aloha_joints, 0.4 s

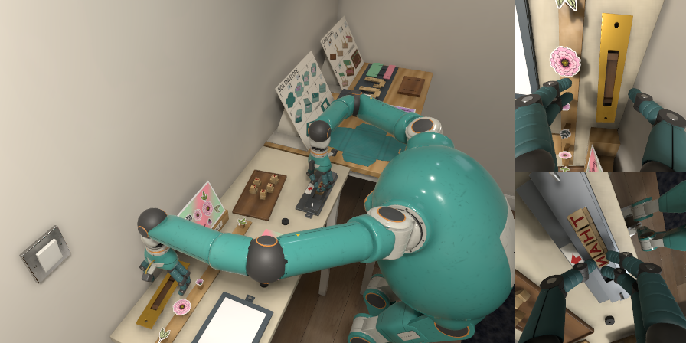R joints 98 56 -61 126 93 -97 -69, 376 -101 42, -7 0 -100, -94 34 7, 9, tips 0 -14 145, 12 16 147, -12 8 144. L joints 116 84 -98 65 -72 81 14, 581 500 76, 4 1 -100, 98 18 4, 82, tips 0 50 145, 12 -49 147, -12 -49 147. Torso joints 386. Base. Camera 23 935 976, 40 -67 -62, -87 -49 -3
[2.029, 1.470, -1.709, 1.135, -1.254, 1.410, 0.242, 0.65, 0.000, 0.050, 0.145, 0.012, -0.049, 0.147, -0.012, -0.049, 0.147, 1.709, 0.979, -1.057, 2.194, 1.631, -1.697, -1.199, 0.07, 0.000, -0.014, 0.145, 0.012, 0.016, 0.147, -0.012, 0.008, 0.144, 0.386, 0.000, 0.000, 0.000]

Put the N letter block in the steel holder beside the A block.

[2.029, 1.470, -1.709, 1.135, -1.254, 1.410, 0.242, 0.65, 0.000, 0.051, 0.145, 0.012, -0.048, 0.146, -0.012, -0.048, 0.146, 1.721, 0.981, -1.047, 2.193, 1.648, -1.706, -1.196, 0.23, 0.000, -0.026, 0.145, 0.012, 0.027, 0.147, -0.012, 0.023, 0.145, 0.386, 0.000, 0.000, 0.000]
